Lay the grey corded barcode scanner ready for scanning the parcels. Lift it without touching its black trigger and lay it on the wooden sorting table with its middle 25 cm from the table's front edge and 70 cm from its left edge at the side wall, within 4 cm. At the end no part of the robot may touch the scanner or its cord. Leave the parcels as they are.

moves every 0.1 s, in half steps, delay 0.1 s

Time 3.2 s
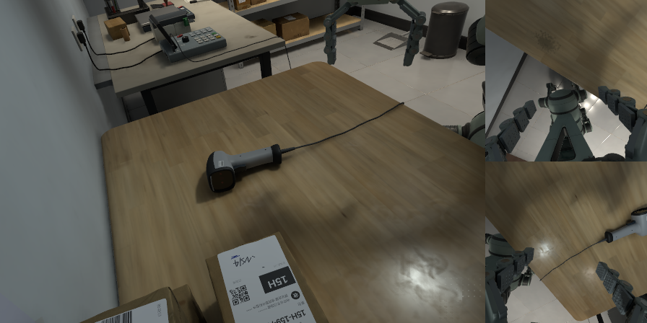C538 R546566392500600500408500539116e630520398 L629572347500600500408500539116e712526354

hold
R488506503499508503500
R470514506495518504500
R450524510494526507500
R439530515493532509500
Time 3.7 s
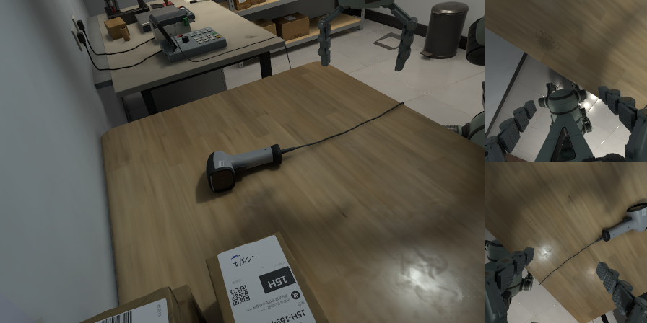C538 R542568393498600498412499547116e628521397 L629572347500600500408500539116e712526354

R435534515493534509500e460512498
R433536516493532509500e459512500
R433538516491532510500e459516496
R435538515491534510500e462518492
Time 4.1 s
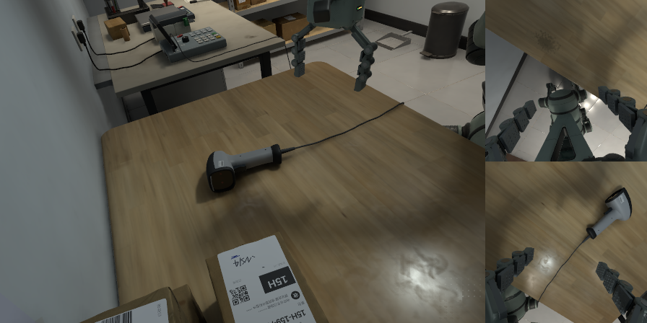C538 R527576397490599494426497568116e619524397 L629572347500600500408500539116e712526354

R436540514493534509500e463520494
R436542514494534511500
R436544514492534512500
R438544513491532510500
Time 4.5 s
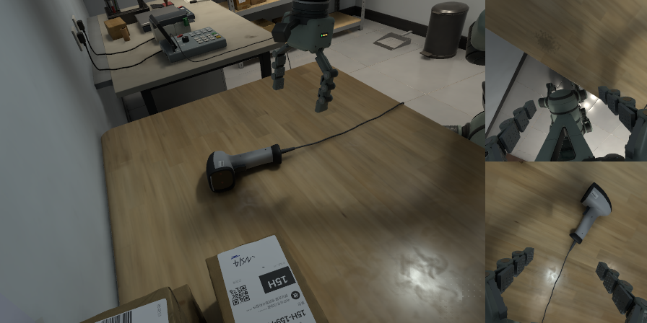C538 R513585400482598492447497585116e610529395 L629572347500600500408500539116e712526354

R443548514493532509500
R446554512494534511500
R457550507493528509500
R474542505494522507500e490516491
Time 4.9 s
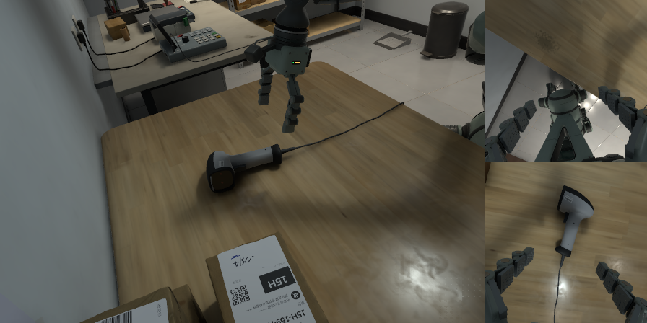C538 R501596402473596493470499595116e602536393 L629572347500600500408500539116e712526354

R487526501496514506500
hold
hold
hold
